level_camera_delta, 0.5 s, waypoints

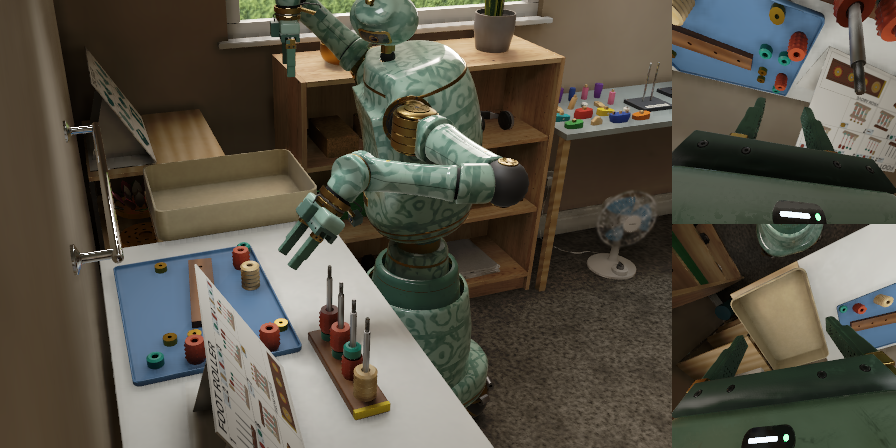R -119 522 1848, -1 100 0, 16 0 -99, 110. L -85 729 1230, -61 75 -25, 37 0 -93, 51. Base. Camera 933, 0 47 88, 100 -1 0

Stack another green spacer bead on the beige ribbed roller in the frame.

R500500500 L338583435500494501500 B500500500
